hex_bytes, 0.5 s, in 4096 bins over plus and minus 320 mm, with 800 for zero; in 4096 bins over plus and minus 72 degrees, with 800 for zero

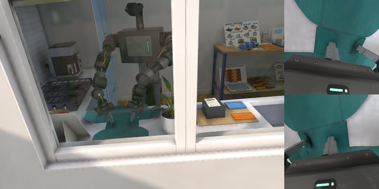R -271 751 1183, 34 92 -17, -94 35 0, 0. L -139 751 1183, -34 92 -18, -94 -35 -1, 0. Base. Camera 779, -4 43 90, 100 9 0

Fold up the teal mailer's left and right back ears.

76E7E36B473A7ED7DBBA277A8206AF8C77DF81ABA2800800800
